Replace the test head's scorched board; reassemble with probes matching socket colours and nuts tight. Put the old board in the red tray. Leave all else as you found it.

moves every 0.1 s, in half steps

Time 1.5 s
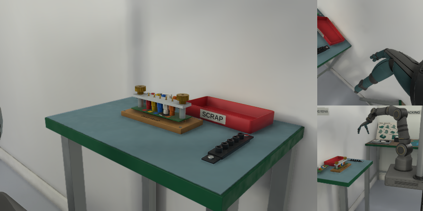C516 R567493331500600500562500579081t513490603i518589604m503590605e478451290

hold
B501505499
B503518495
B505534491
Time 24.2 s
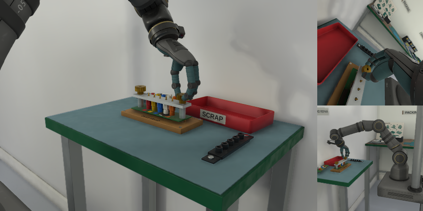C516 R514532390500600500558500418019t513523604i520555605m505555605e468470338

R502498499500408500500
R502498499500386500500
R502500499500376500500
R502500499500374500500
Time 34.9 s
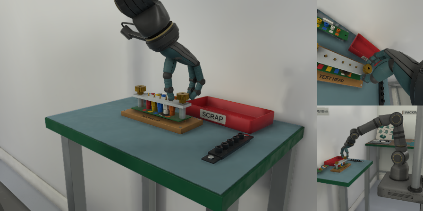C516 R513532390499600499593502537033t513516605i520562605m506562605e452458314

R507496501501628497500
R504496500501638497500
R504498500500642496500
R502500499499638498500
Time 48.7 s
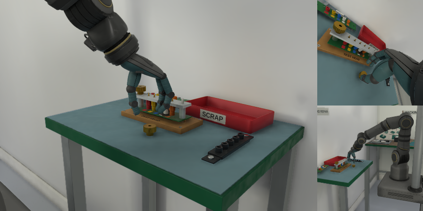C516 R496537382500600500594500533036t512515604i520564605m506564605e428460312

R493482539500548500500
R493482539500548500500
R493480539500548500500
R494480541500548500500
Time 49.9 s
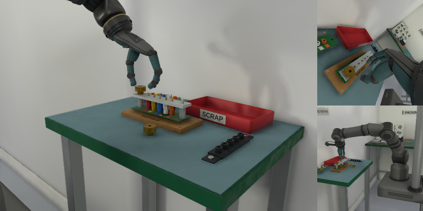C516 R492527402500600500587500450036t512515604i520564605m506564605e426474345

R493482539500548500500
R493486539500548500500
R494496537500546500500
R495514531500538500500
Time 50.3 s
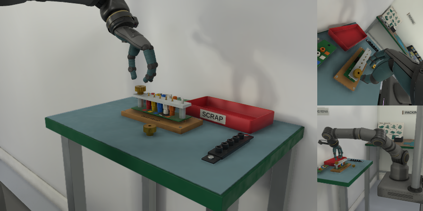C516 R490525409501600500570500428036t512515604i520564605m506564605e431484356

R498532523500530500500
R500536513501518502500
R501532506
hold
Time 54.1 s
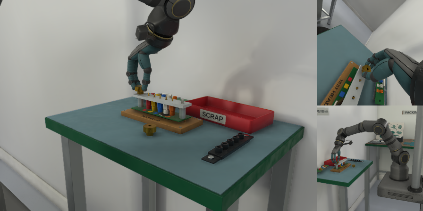C516 R490531411501600500428501570018t513524604i521554605m505555605e450470344

R503500501500408504500
hold
R502500499499480503500
hold
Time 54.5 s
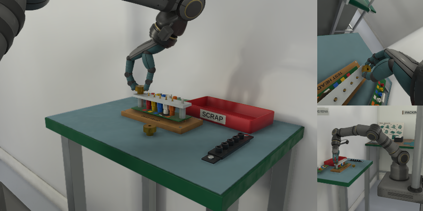C516 R490531411500600500410500544018t513524604i521554605m505555605e455479353

hold
hold
R500500500500506500500t500512497i498493498m500494498
R500500500500518500500t500502500i500499500m500499500
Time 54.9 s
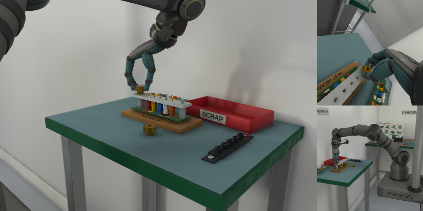C516 R490531411500600500411500545019t513523604i521554605m505555605e455479354

R500498500500548500500t500499500i500501500m500501500
R501498502499582498500t500499500i500502500m500502500
R500500500499614498500t501499500i500502500m500502500
R500500500500630500500t501498500i500502500m500503500
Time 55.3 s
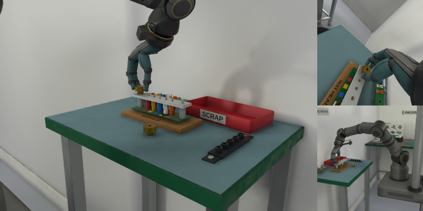C516 R490531412501600499442501582024t512520605i521556605m505557605e447473348

R501500497500640500500t501496500i500506500m500505500
R501500497500642500500t500495500i499505500e390484445
R503500496499644498500t500497500i499504500
R502498499501644497500e354564508
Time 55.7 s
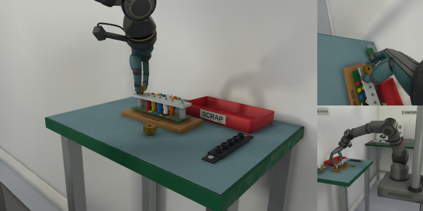C516 R490532411499600498521502598033t513516605i520562605m505561605e430469339

R503494501503644496500
R501492502503642496500
R501494502503642496500e411654569
R501498502501644497500e458632568
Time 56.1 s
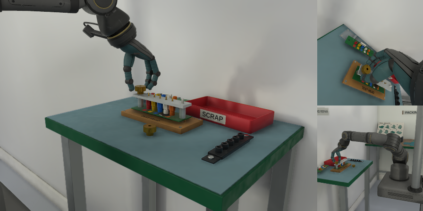C516 R490531411499600500586501551033t513516605i520562605m505562605e409488346

R501502502499644498500e503584561
R503502501499644498500e544538556
R504500500501644497500e573520562
R504498500500644496500e601508564
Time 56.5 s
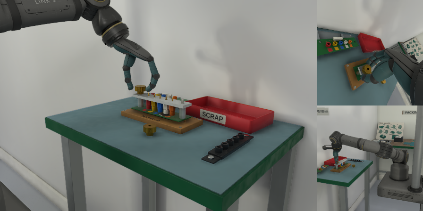C516 R490532412499600500595501470033t513516605i520562605m505562605e413499357

R504498498499636498500e618500557
R503498496499622498500e625488545
R501496497500584500500
hold
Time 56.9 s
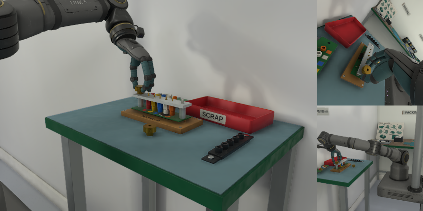C516 R490532411500600499558499419033t513516605i520562605m505562605e431499365

hold
hold
hold
Rt500504500i500497500m500497500
Rt500506500i500495500m500495500
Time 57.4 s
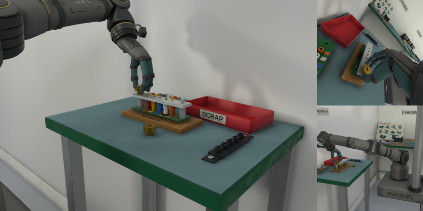C516 R490531411500600499556500417030t513518605i520561605m505560605e434499365

Rt500506500i500495500m500495500
Rt500505500i500495500m500495500
Rt500502500i500495500m500495500
Rt500499500i500495500m500495500
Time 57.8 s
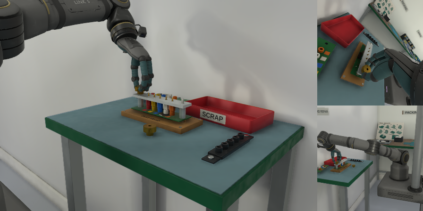C516 R490531411500600499556500417021t513521605i520555606m505555606e434498365

Rt500503499i500498499m500499499
Rt500510498i499497499m500497498
Rt501515496i499495498m500495497
Rt501515496i499494498
R502500499500494500500i499493498m500493498
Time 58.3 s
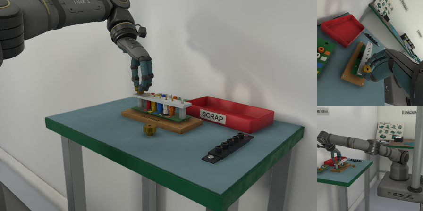C516 R490531411500600499556500417019t513523604i520555605m505555605e434499365

R504498498502462499500
R502498499502426499500
R502498499500394500500e404450438
R502498499500380500500
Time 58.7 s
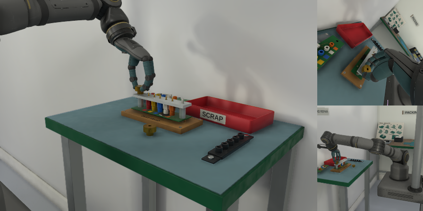C516 R490531411500600500580500440019t513523604i520554605m505554605e424495360

R502498499500374500500
R502498499500372500500
R502500499500372500500
R502500499500372500500
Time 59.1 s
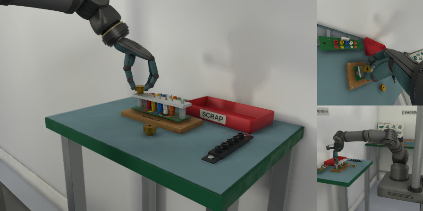C516 R490531411499600500600501501019t513523604i520554605m505554605e415481345

R502500499502372499500
R502502499500374500500
R500504500500376500500
R500502500500380500500
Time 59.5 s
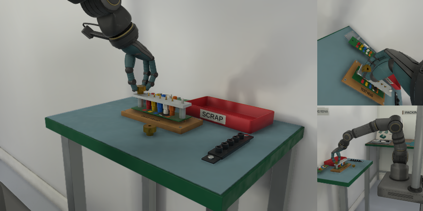C516 R490532411499600499567501574018t513524604i520555605m505554605e432463328

R500500500501384502500
R502498499503386501500
R502498499501384502500e531514545
R502498499502380504500e512532583
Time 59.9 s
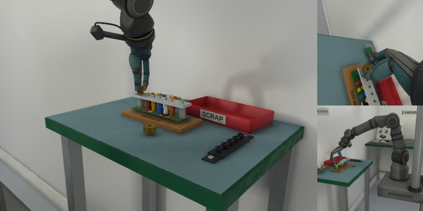C516 R490532411501600499515501599018t513524604i520555605m505555605e447460325

R501498502502374504500e509550612
R501498502502372504500e519566623
R501500502502372504500e532578618
R500500500502376504500
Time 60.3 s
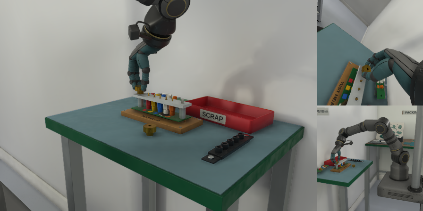C516 R490531411501600499446501584019t513524604i520555605m505555605e449470344

R500500500502400504500
R501500497501438502500
hold
hold
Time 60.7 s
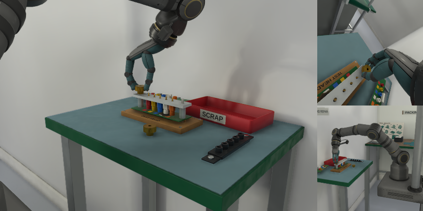C516 R490531411500600500410500544019t513523604i520554605m505554605e455478352

hold
hold
R502500499500506500500t500507498i499497499m500497498
R502500499500518500500t501500500i500499500m500499500e485498501
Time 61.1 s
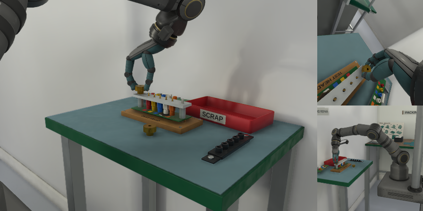C516 R490531411500600500411500545019t513523604i520555605m505554605e455478352

R502500499500550500500t500499500i500501500m500501500
R502500499500584500500t500499500i500502500m500502500
R502498499500614500500t500498500i500502500m500502500e422450447
R501498497500630500500t500498500i500503500m500503500
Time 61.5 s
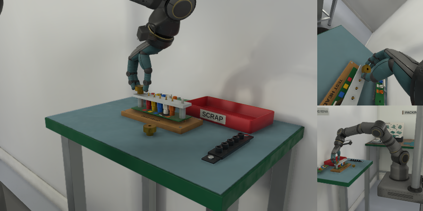C516 R490531412500600500442500581024t513520605i520557605m505557605e447473348

R501498497500638500500t500494500i500505500m500506500
R501500497500642500500t500496500
R502502499499644498500
R502498499501644497500
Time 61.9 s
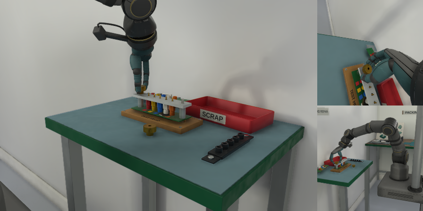C516 R490532411499600498521502598033t513516605i520562605m505562605e430468339

R503494501501642497500
R501492502503642496500e372638557
R502494504501642497500e404658572
R501500502499644498500e452636571
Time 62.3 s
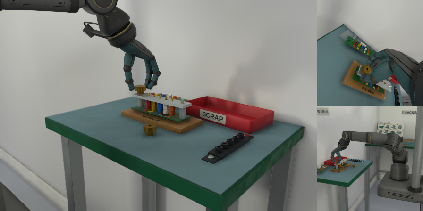C516 R490531411499600500586501551033t513516605i520562605m505562605e409487346

R503502501499644498500e502588562
R504502498499646498500e542544557
R504500498501644497500e571522561
R504500498501644497500e596512564
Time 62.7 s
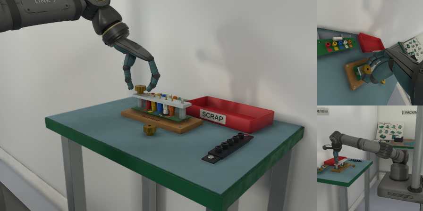C516 R490532411499600500595501470033t513516605i520562605m505562605e413499357

R503500501499636498500e620496557
R502500499499622498500e624494548
R502496499499584498500
R501496497500544500500
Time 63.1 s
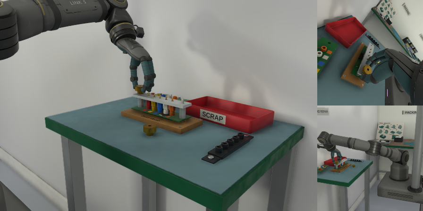C516 R490532411501600499558499419033t513516605i520562605m505562605e431499365

hold
hold
hold
Rt500504500i500497500m500497500
Rt500506500i500494500m500495500
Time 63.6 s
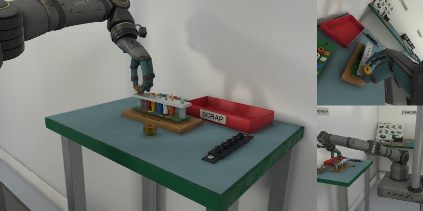C516 R490531411500600499556500417030t513518605i520560605m505561605e434499366

Rt500506500m500495500
Rt500505500i499494500m500495500
Rt499500500i499494500m500495500
Rt500499500i500496500m500495500
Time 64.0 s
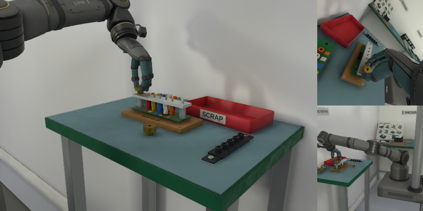C516 R490531411500600500556500417022t513521605i520554606m505555606e434499366

Rt500502499i500498499m500499499
Rt501509498i499497499m500498499
Rt501514497i499494498m500496498
Rt501515496i499492498m500494498
R502498499500494500500
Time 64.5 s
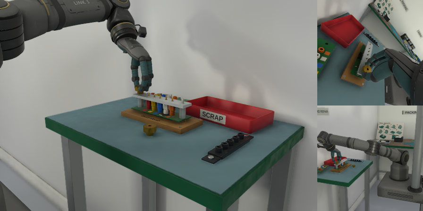C516 R490531411500600500556500417019t513523604i520554606m505555605e434499366

R502498499500462500500m500493497
R502498499502426499500
R502498499502394499500e403450439
R502498499500380500500
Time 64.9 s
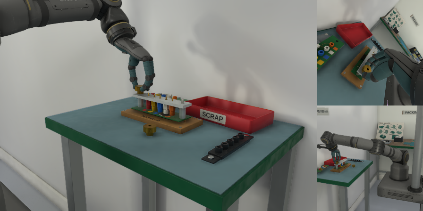C516 R490531411500600500580500440019t513523604i520554606m505554605e423495361

R502498499500374500500
R502498499500372500500
R502498499500372500500
R502500499499372498500
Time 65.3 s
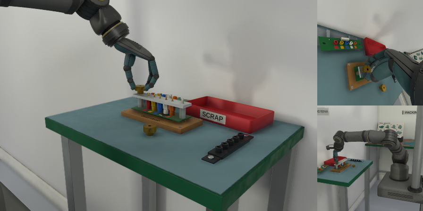C516 R490531411499600500600501510019t513523604i520554606m505554605e415481345

R502500499499372498500
R502502499500372500500
R502504499501376502500
R502502499501380502500
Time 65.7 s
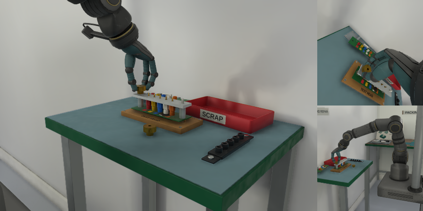C516 R490532411499600499567501574018t513523604i521554606m505554605e432463329

R501498497500382500500
R501498497502384499500
R502498499503380501500i498491497m500494498e530516547
R503498501502376504500e514532587
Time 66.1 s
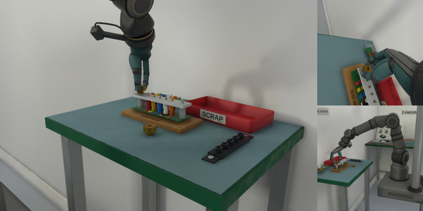C516 R490532411501600499506501600018t514524604i521555606m505555605e447461326

R501498502502372504500e513550612
R503498501502372504500e520568622
R503498501502374504500e530580619
R502500499502378504500
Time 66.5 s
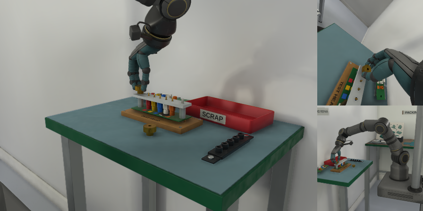C516 R490531411501600500437501578019t514523604i520554606m505554605e449470344

R502500499501404502500
R502500499499442503500
hold
hold
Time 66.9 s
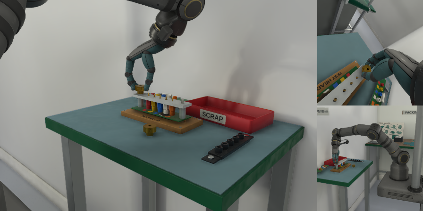C516 R490531411500600500410500544019t514523604i520554606m505554605e455478353

hold
Rt499513497m500495499
R502498499502506499500t500506499i499496499m500498499
R502498499502516499500t501500500i500501500m500500499
